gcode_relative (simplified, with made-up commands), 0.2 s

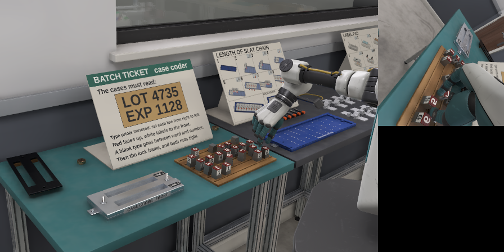R 367 -592 77, 19 -8 -98, 38 93 0, 13, tips 15 27 125, 15 66 125, 6 44 74, -10 40 67, -21 39 60. Base. Camera 80 649 637, 38 -84 -38, -90 -43 5

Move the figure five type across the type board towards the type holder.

G91 G1 X4.4 Y1.8 Z-2.0 A0.1 B0.0 C-0.5 S13.2
